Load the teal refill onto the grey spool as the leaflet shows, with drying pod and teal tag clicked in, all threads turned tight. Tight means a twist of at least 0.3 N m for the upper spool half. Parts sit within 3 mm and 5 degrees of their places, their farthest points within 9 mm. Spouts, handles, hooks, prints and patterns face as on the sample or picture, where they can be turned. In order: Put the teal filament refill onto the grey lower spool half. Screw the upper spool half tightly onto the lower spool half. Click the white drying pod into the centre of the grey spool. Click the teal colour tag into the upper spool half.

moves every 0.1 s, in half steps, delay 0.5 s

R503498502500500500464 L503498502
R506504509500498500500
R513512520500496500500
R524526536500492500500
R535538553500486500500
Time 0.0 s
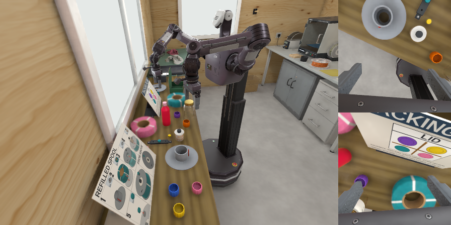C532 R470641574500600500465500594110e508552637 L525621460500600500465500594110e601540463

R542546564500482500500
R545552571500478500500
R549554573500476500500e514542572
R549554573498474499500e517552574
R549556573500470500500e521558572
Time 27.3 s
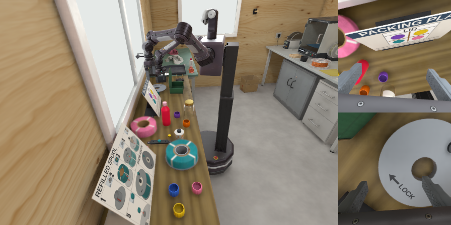C532 R469685696500600500432500427092e534582713 L460621573500600500530500595110e522540529

hold
hold
R503496499
hold
R503498499
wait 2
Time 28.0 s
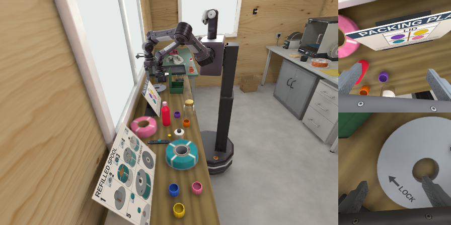C532 R468687697500600500432499427092e534583713 L460621573500600500530500595110e522540529

R503510499
R503524499
R503534499e492536490
R503536499e491540492
R503532499e490530486 Le493500507
R504526500503500499500e491524485
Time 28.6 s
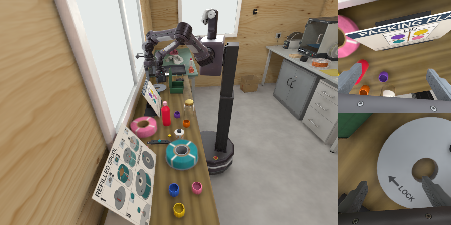C532 R468687696500600500432499427092e534583713 L460621573500600500530500595110e522540529

R504522500e491522487
R502514501e493514489 Le495498508
R504508500
R502502501499500502500
hold
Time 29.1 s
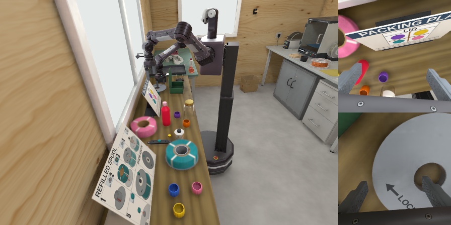C532 R468697696500600500432500427092e533590711 L461622573500600500530500595110e521539528

R503496502500500500469
hold
hold
hold
hold
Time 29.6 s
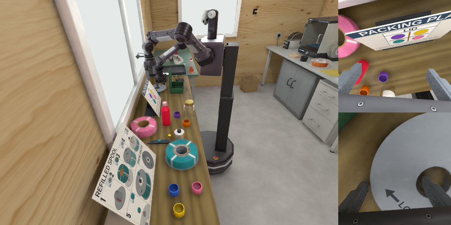C532 R468700696500600500432500426092e532593710 L461621573500600500530500595110e522540529

hold
hold
hold
hold
hold
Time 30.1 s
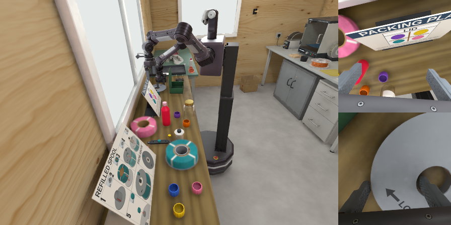C532 R468700696500600501432501426076e532592710 L460621573500600500530500595110e522540529

R503482499500498500500
R503462499500496500500
R503440499499494502500
R504424500499492502500
R503410502500488500500
R504400500498486499500
R504398500498486499500
R506400501500486500500e512442496
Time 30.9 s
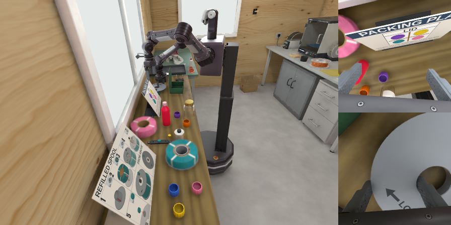C532 R468696696500600501433501425075e532590711 L460621573500600500530500595110e522540529

R507400500500484500500
R508398503500482500500
R510398504500482500500
R512402503499480502500e518444486
R517410503497480501500e522438481
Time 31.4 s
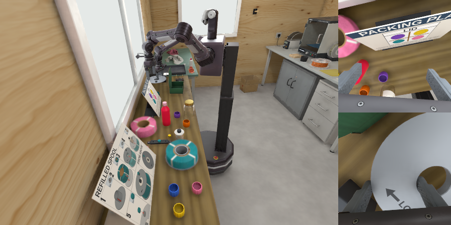C532 R468671696500600500442500418075e537576714 L461621573500600500530500595110e522540529

R522422507498482499500
R524450508500488500500
R524480508500492500500
R513494506
R506498501
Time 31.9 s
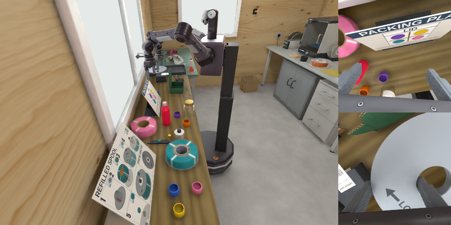C532 R470644696500600501458501409075e543559713 L460621573500600500530500595110e522540529

hold
hold
hold
B499503501
B498507504
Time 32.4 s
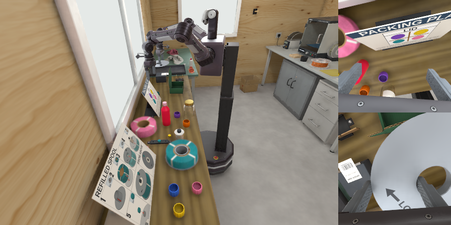C532 R475632698500600501468501405075e548551713 L461621573500600500530500595110e522540529

B497513506
B496518509
B494522511
B493527514
B492531515
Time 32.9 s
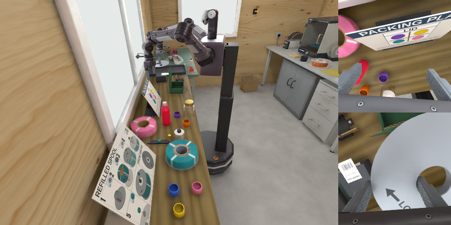C532 R475632698500600500468500405075e548551713 L461621573500600500530500595110e522540528

B491536517
B490539520
B489543522
B488547523
B486550525
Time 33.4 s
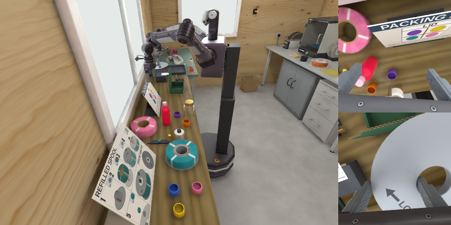C532 R471633682500600500472500404075e544551700 L462621557500600500527500596110e525540514

B486552526
B485555528
B484558529
B484559530
B484561530
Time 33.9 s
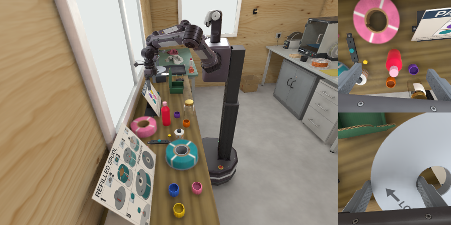C532 R465633649500600500479500402075e536551672 L466621523500600500519500598110e532540486

B483561530
B483562531
B483563532
B483563531
B483562531
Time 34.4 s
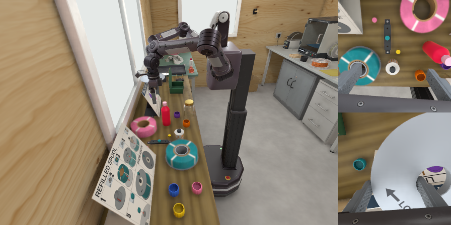C532 R462632601500600501490501400075e530551633 L476621476500600500508500600110e546540447

R503498502 B484560530
B484559530
B484558529
B485555527
B486553526
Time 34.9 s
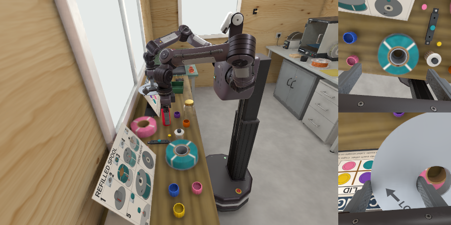C532 R464632549500600501502501400075e528551588 L493621426500600500496500600110e566540406

B487550525
B487547524
B488543522
B490540520
B491536518
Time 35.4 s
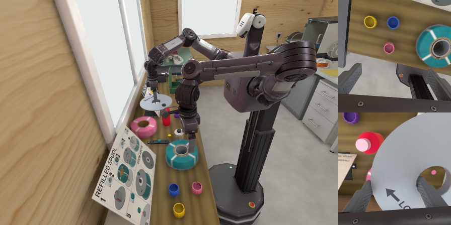C532 R472632500500600501514501401075e531551547 L515621382500600500485500599110e589540370

B492532516
B493527513
B494522511
B495518509
B497513506
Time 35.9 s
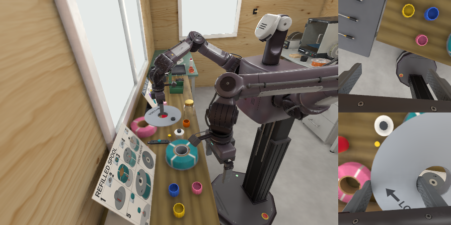C532 R482632463500600501522501403075e536551515 L535621349500600500476500597110e611540343

B498508504
hold
hold
hold
R506512499498494499500
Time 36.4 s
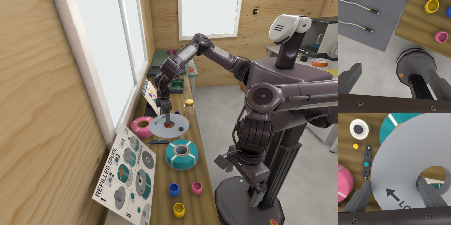C532 R489632442500600501527501404075e540551497 L548621331500600500471500596110e623540330

R513530491500486500500
R518556483499474502500
R521576478499466502500
R524590477498460499500
R522596476498458499500
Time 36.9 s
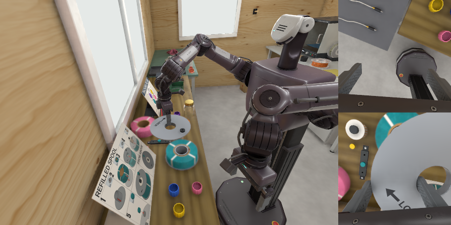C532 R490633440500600500528501404075e541551494 L549621329500600500470500596110e625540328

R523596474497458501500e475554475
R525594475497458501500e477556476
R524590477497460501500e481552469
R520580479499464502500e484556473
R516558486500474500500e488546481
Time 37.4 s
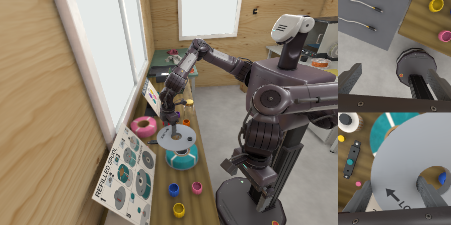C532 R494650435500600501552501415075e537558493 L550621329500600500470500595110e625540328

R510534495498484499500e493528484
R506514499498492499500e496516491
Re499506494
hold
hold
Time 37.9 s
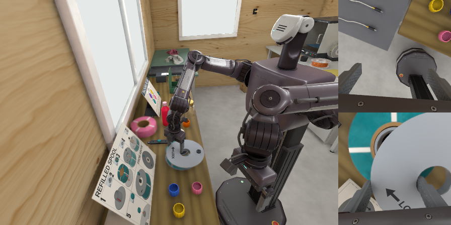C532 R499676428499600500581501441075e532572487 L550621329500600500470500596110e625540328

R498498515
R494500529
R492500540e497510527
R490498543500502500500e497518531
R489500545
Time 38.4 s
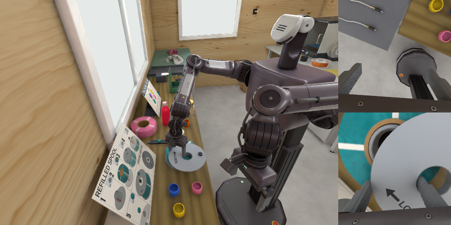C532 R500681427499600500585501448075e531575485 L550621329500600500470500596110e625540328

R490500546
R490498543
R491500541500502500500
R492504535
R494506525e499516513
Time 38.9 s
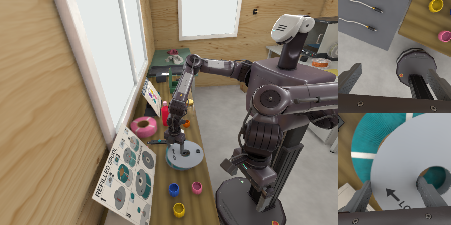C532 R498682434499600500585501447075e531576492 L550621329500600500470500596110e625540328

R498510515e497522508
R501512506e497520498
R502512501
R502514501
R503516502
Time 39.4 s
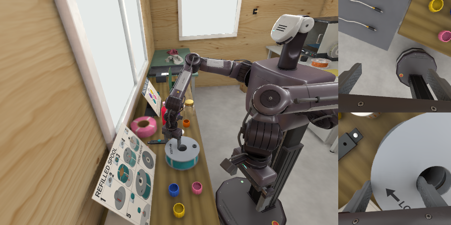C532 R495683445499600500584501446075e532577500 L550621329500600500470500596110e625540328

R505514503
hold
R505508503500500500500
hold
hold
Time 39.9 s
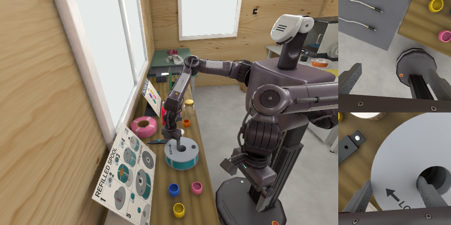C532 R494687447499600500584501446075e531581501 L550621329500600500470500596110e625540328

R508510510500512500500
R514510516500528500500
R519510522500540500500
R523510524500548500500
R530510524500558500500
R535510524500564500500
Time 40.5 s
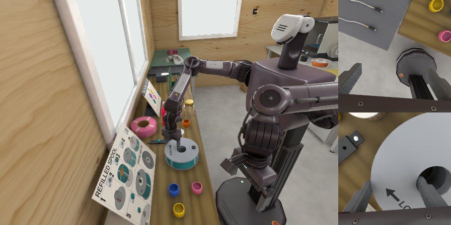C532 R494687447499600500584500446075e531581501 L550621329500600500470500596110e625540328

R538510519501566498500
R540510515501568498500
R543510510501568498500e505514515
R542510505501566498500e503510514
R542510500499566497500
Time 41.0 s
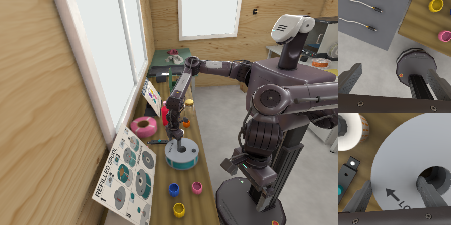C532 R499687451499600500556501417075e532584508 L550621329500600500470500596110e625540328

R543510496499568497500
R540510492499568497500
R539510487499566497500
R535510482498566499500
R534510479498568499500e493516484
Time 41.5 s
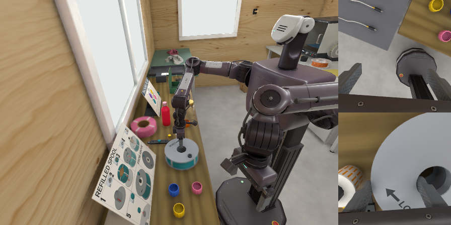C532 R508688454499600501494501400075e534587515 L550621329500600500470500596110e625540328

R529512476498568499500
R526514474498566499500
R522516472499566497500
R519518469499566497500e488504462
R513520468499566497500e489502460
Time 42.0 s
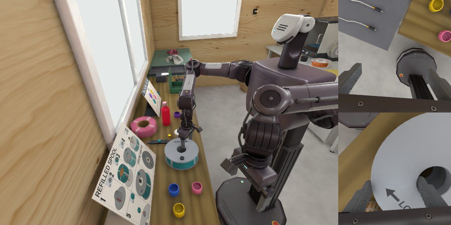C532 R518688450500600501435500424075e535591516 L550621329500600500470500595110e625540328

R510522469501566498500e492518464
R505524470501564498500e493526465
R501526475499558497500e493516465
R498526480499550497500e494502468
R497526482501546498500e496510472
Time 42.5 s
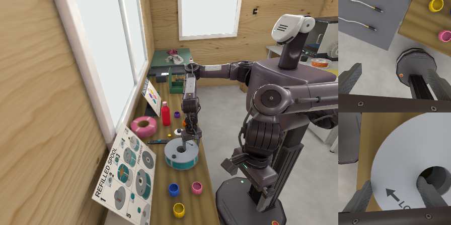C532 R523688441500600501402500480075e532593509 L550621329500600500470500596110e625540328

R497526486501540498500e498516477
R497526489499534497500
R497526493499528497500
R499526497499522497500
R502526501499512497500
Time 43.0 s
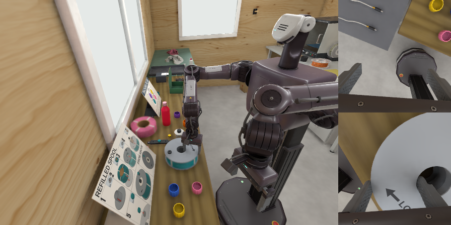C532 R522688432500600500407500536075e531594501 L550621329500600500470500596110e625540328

hold
hold
R503520502498504499500e498504492
R502514501e499494494
R501506498e498492492
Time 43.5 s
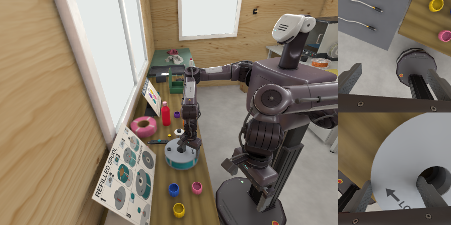C532 R520688428500600500422500562075e530595497 L550621329500600500470500596110e625540328

R501502498500502500510e500490493
R503500499
hold
hold
hold
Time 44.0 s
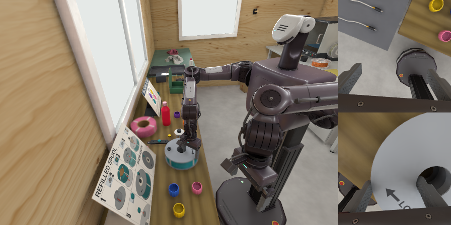C532 R520688428501600500423500564075e530594496 L550621329500600500470500596110e625540328

hold
hold
hold
hold
R501486503e499482497 Le492500502
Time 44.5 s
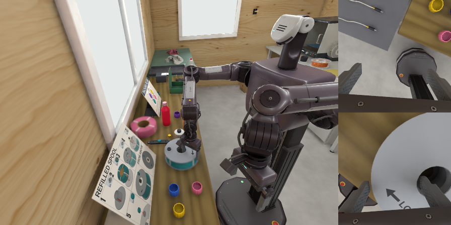C532 R520688427501600500424500565085e530592495 L550621329500600500470500596110e625540328

R501470506499500502463e501464498
R496462526e503466521
R490464550e508464540
R484472575498498499500e514458556
R479480593
R477482601500498500500
R477486601
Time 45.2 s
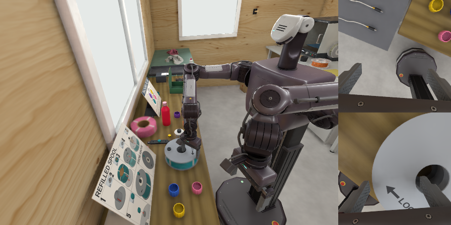C532 R520685428500600500424500565085e530588496 L550621329500600500470500596110e625540328

R476488598502498501500
R477488597e533492561
R480488592500498500500
R482490581500498500500
R488496561
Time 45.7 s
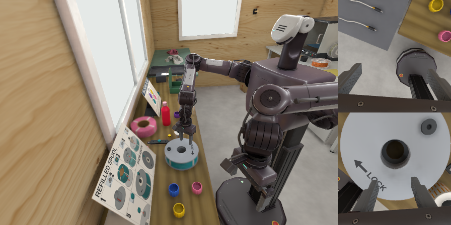C532 R514678448500600499423501564048e535580514 L550621329500600500470500596110e625540328

R491500537
R497500517
hold
hold
hold
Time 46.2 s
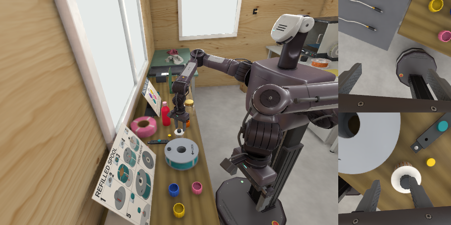C532 R508675474500600499422500562048e545579533 L550621329500600500470500595110e625540328

hold
hold
R503500499
hold
hold
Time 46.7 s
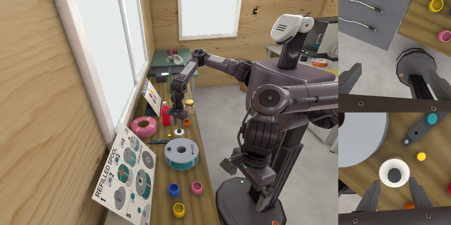C532 R506675479500600500422500562048e547580536 L550621329500600500470500596110e625540328

hold
R503510499
R502520501
R501524503
R502524501
R503524499
R503522499
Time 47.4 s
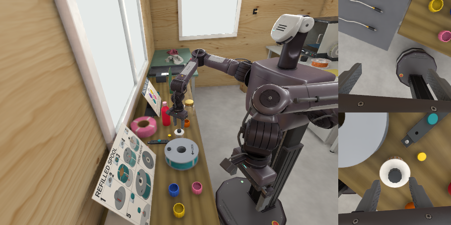C532 R507675479500600500422500563048e547580536 L550621329500600500470500596110e625540328

R503520502
R502516501
R503508499
R503502499
hold
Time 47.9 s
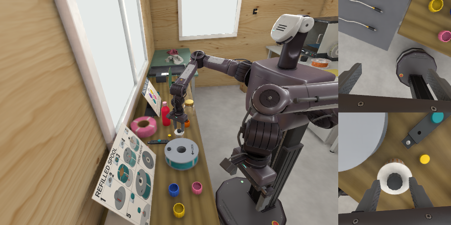C532 R507682479500600500422500562048e546582535 L550621329500600500470500596110e625540328

R502498501500500500467
hold
hold
hold
hold
hold
